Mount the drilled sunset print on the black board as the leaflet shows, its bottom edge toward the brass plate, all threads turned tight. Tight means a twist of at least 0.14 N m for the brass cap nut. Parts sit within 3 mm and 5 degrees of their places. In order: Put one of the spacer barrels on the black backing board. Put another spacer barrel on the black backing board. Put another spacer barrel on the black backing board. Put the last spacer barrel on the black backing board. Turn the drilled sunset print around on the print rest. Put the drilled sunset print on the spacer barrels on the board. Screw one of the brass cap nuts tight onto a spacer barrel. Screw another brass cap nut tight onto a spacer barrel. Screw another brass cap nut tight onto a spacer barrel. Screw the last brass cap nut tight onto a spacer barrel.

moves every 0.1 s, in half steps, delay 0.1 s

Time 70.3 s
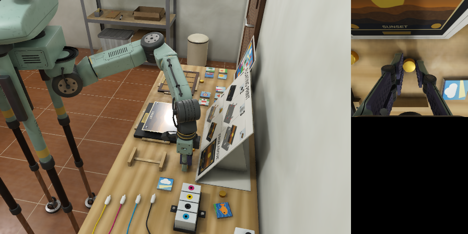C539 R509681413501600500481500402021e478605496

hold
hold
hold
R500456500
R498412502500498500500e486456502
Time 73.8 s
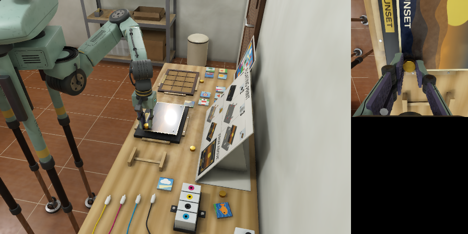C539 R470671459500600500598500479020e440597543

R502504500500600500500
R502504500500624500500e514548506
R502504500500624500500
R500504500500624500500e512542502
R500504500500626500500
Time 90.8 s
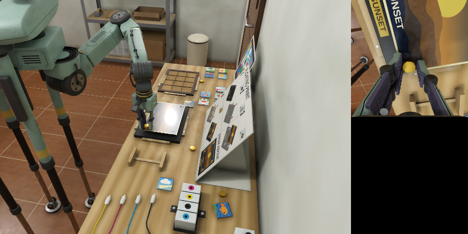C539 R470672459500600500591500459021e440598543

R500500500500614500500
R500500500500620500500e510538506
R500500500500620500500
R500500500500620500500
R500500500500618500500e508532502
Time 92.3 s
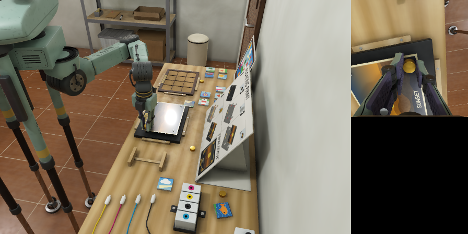C539 R470672459500600500412500548020e447625545

R500500500500622500500
R500500500500620500500e502520502
R500500500500620500500e496488504
R500500500500622500500e496490504
R500500500500620500500e500512502
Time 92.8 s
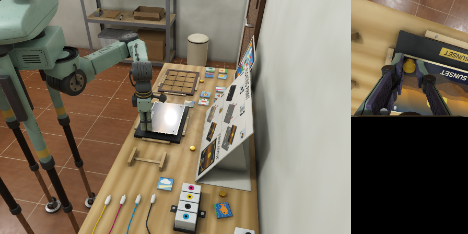C539 R470672459500600500503500600020e446623545

R500500500500618500500
R500500500500612500500e504524498
R500500500500590500500
R500500500500558500510
R500500500500526500500
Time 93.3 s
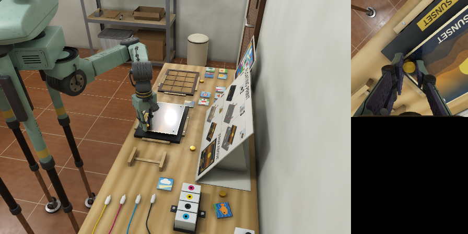C539 R470672459500600500582500557020e447628545

R500500500500496500500
R500500500500448500500e496482502
R500500500500404500500
R500498500500382500500e494472506
R500498500500378500500
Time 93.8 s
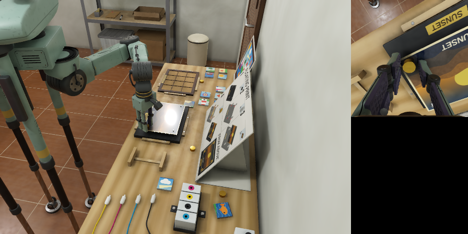C539 R470672459500600500554500584030e447626545

R500498500500376500500e494468504
R500498500498378500500
R500498500498378500500e490464502
R498500500500378500500
R500498500500376500500e492462500
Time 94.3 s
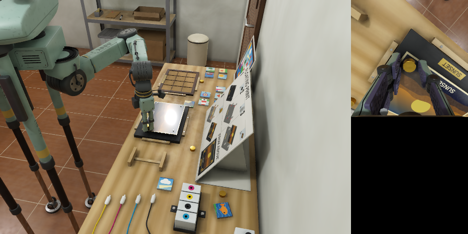C539 R470672459500600500448500585030e445618545

R500498500500378500500
R500498500498378500500e490464498
R500500500498376500500
R500498500500376500500e490458496
R500498500500376502500
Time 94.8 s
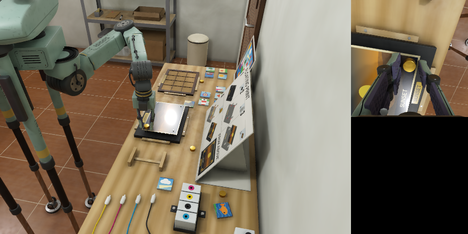C539 R470672459500600500400500492030e443609545

R500498498500376500500e488452496
R500500500498378500500
R500498500500376500500e494480498
R500498500500378500500e498496500
R500498498500376500500e500498500
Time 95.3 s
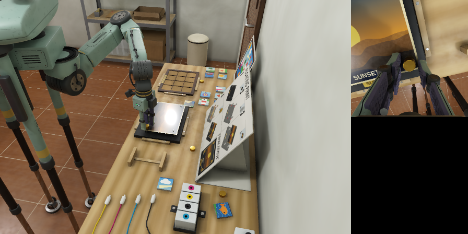C539 R470671458500600500463500407030e441599543

R500500500500376500500e500502502
R502498500500380500500
R502500500500376500500e502506502
R500498500500376500500
R500500500498384500479
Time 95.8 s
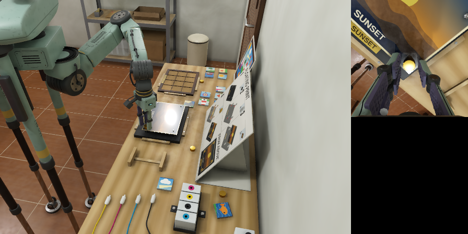C539 R470671458500600500568500426030e441599543

R500498502500424500500
R500500500500476500500
R500500498500542500500
R500500498500594500500e510534510
R500500500500620500500
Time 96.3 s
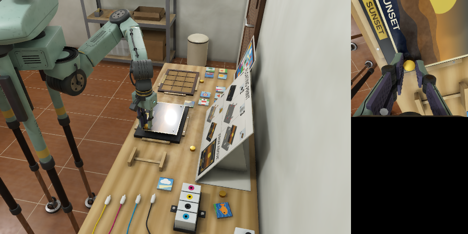C539 R470671459500600500583500444020e440597543

R500500500500626500500e512544508
R500500500500624500500
R500500500500624500500e510540506
R500500500500622500500
R500500500500626500500e508538504
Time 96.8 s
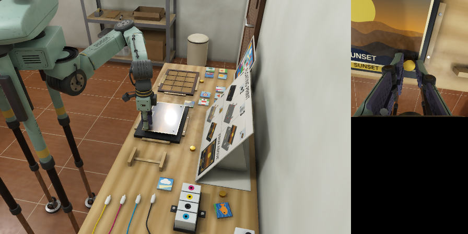C539 R470671459500600500485500401019e443608545

R500500500500622500500
R500500500500622500500e508536500
R500500500500624500500
R500500500500624500500e506536502
R500500502500624500500
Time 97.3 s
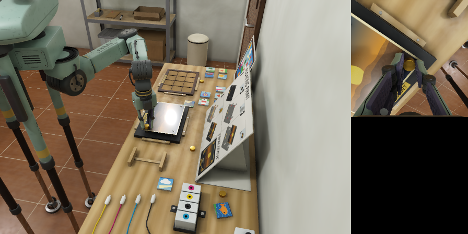C539 R470671458500600500405500470019e445619545

R500500502500624500500e506532496
R500502500500624500500e500502500
R502504500500626500500e496484502
R502506500500626500500
R502508500500624500500e502512498
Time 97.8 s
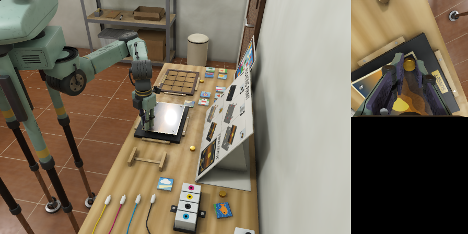C539 R470671459500600500432500573019e446622545

R502510500500622500500e498492500
R502510500500626500500e498498502
R502510500500624500500e504518496
R500510500500624500500e504518498
R502510500500626500500e498496502
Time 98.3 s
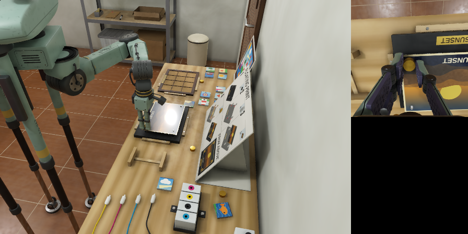C539 R470671459500600500535500594020e446624545

R500510500500618500500e498498500
R500510500500578500500e500504498
R502510500500530500500
hold
hold
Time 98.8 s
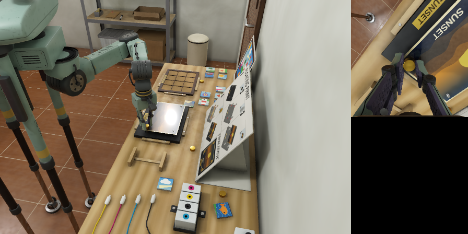C539 R470671459500600500586500551020e446623545

R500510500500500500514
hold
hold
hold
R500502498
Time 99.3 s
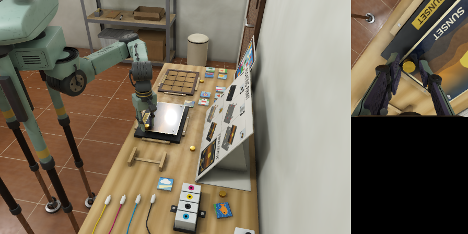C539 R470672459500600500586500551033e446624545

hold
hold
hold
R502464496500494500510
R504432488500484500500
R509444470500460500500e527448475
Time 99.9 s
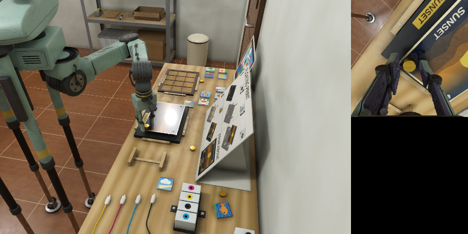C539 R470670458500600500585500553035e447622545

R515474452502436498500e539440461
R519494440502422498500e547444449
R520498438500418498500e545454445
R519498438500416496500e541454443
R519500438502416496500e539452441
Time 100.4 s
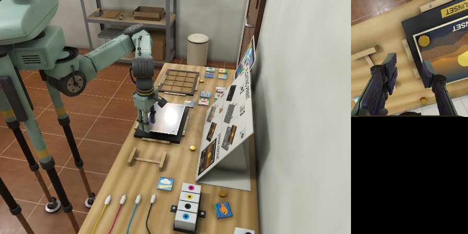C539 R474662446501600502544498590044e457609534

R520500438500418496500e535456439
R522500439500416496500e534460437
R521500441500416496500e534478437
R520500438500414494500e540502437
R520500438500416494500e533496439
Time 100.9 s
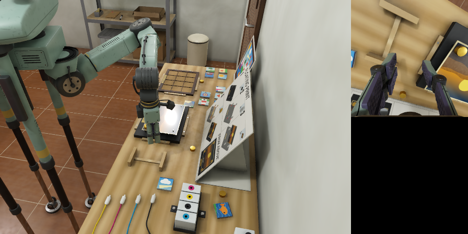C539 R479662430502600505470496595044e467598517

R520500436500416494500e530488435
R519498438498416492500e530506437
R520500438498416492500
R521500439498416492500
R522498439500416492500e520498432
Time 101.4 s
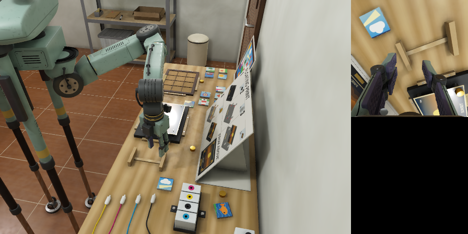C539 R485662414503600507412499548044e475599500

R522500437500416492500e522510433
R524502439498418492500
R531502441498416490500
R539498443498414490500e504488434
R547500447498416490500e500486436
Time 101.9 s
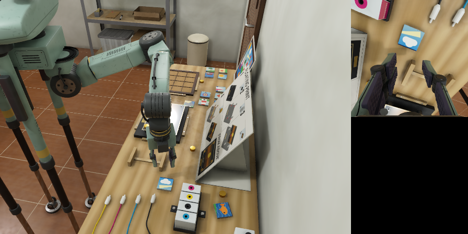C539 R491662398503599510404506474044e479599482

R555500449498418488500
R565500452498418488500
R575500454498418488500e498504434
R581500456498416488500e496508430
R583500460498420486500e494512428
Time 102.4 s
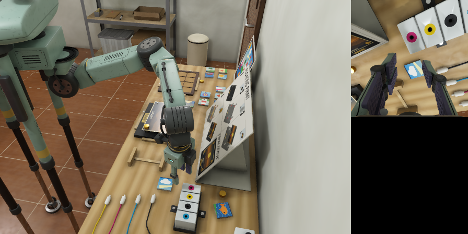C539 R507662384504599512449513415044e479598464

R581504468498432488500e494520434
R579506478498446490500e494524438
R572510492498462492500e495524454
R566514504498478494500e499524462
R560514513e501522474
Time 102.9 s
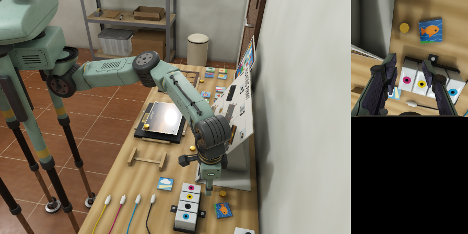C539 R529663377505599514506514401044e478604444

R550514515e500520482
R538510513500500498500e498514486
R524508507
R510504502
hold
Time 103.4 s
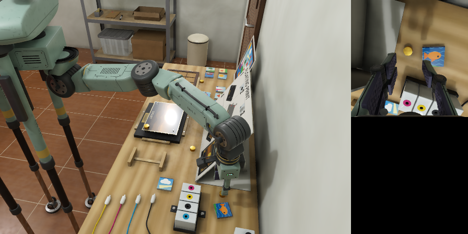C539 R538666380505599514508514401044e477608440

hold
hold
R502516506500500500486
R506536510
R506548512
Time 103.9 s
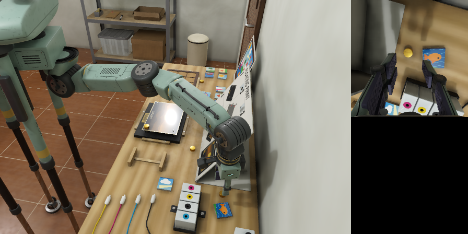C539 R539667380506599514508514401042e477608441

R504546508
R504542508
R504536506
R502526504
R500516502
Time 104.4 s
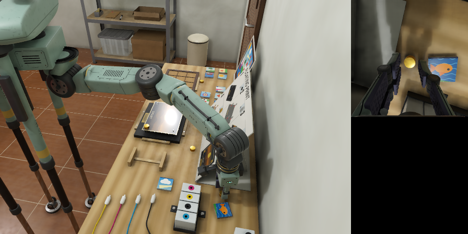C539 R540678383506599514508514401030e479614444

hold
hold
hold
R500500498500500500482
hold
R500502500
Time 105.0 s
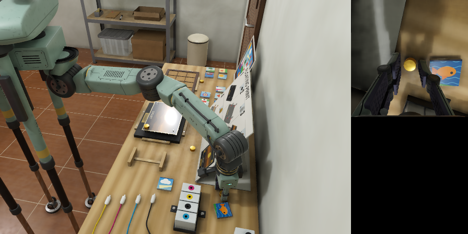C539 R540680383506599514508514401029e480615444

hold
hold
hold
hold
hold
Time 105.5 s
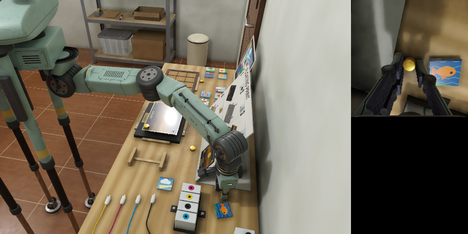C539 R540680383506599514508514401020e480615444

R500476496e494482494
R498450492
R492434490
R486442490
R472452487
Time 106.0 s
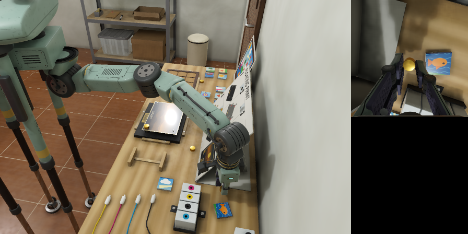C539 R539671381506599514508514401020e478611443

R454462483
R438472486e499464528
R426482494500498502500e499460540
R420488516500494502500e505464558
R417494536500490502500e504468574
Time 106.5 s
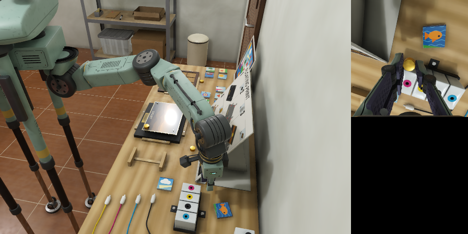C539 R524663378506599514509514401020e478602448

R415498556500486502500e508480588
R416498566500482502500e508492592
R430494572500476502500e502490588
R450492579500468504500e498498584
R470494591500454504500e498510588
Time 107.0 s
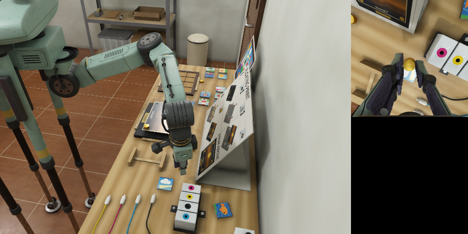C539 R504661394505599514524513404020e479596471

R485498606502442502500e490504598
R493500612502436502500e480492598
R493500612500434502500e470484597
R493500612500434502500e470504601
R493500610500436502500e470522599
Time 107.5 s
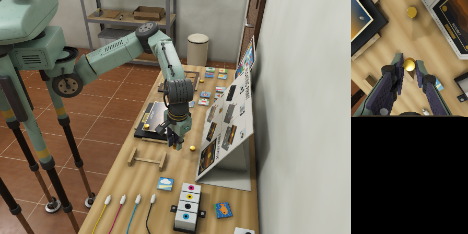C539 R500661422496599514570513430020e475595496

R495502610500436502500
R495500606500438502500
R496500592502444502500
R496500574502456502500
R497500550502470500500e467490537
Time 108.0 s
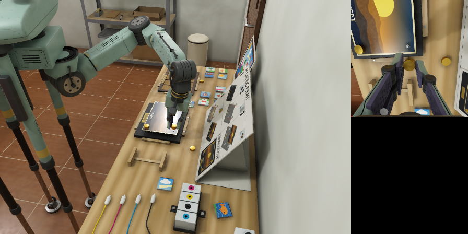C539 R499661448488599509596514476020e464597520

R497500532500480500500e477490521
R498500514
hold
R502500500502500500500
hold
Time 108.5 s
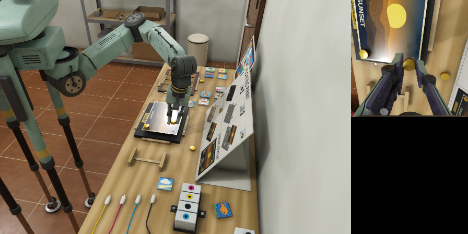C539 R498661454487599508598514488020e459596526

R500500500500500500500
R498502500
R498512496
R500526492
R500534494
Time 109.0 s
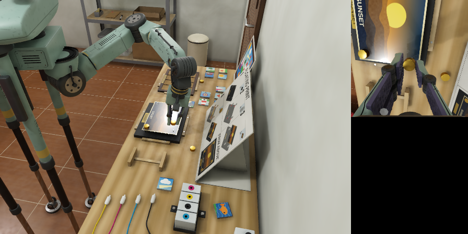C539 R498664453487599508598514488020e460597525

R500534498
R500524500
R500516500
R500514500
R500512500
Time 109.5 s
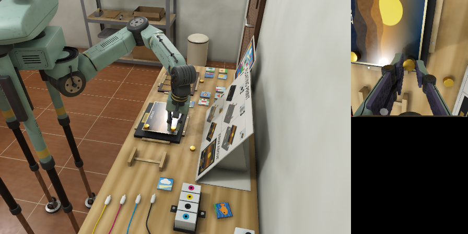C539 R498669453487599508598514488020e461600525

hold
hold
R498504500500528500500
R498502500500556500500e504504496
R498502500500568500500
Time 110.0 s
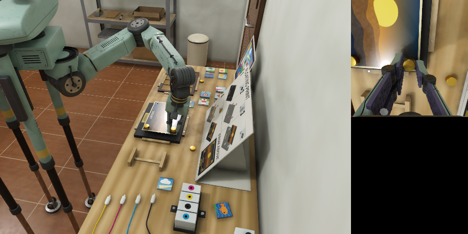C539 R498670453489599510596514475020e462601525

R498502500500568500500
R498502500500570500500e502508502
R498502500500570500500
R498502500500570500500
R498502500500568500500e498508506
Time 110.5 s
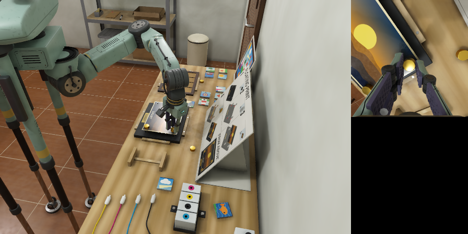C539 R498670452497599515564513424020e462603525

R498502502500570500500
R498502502500566502510
R498502502500542502500
hold
hold
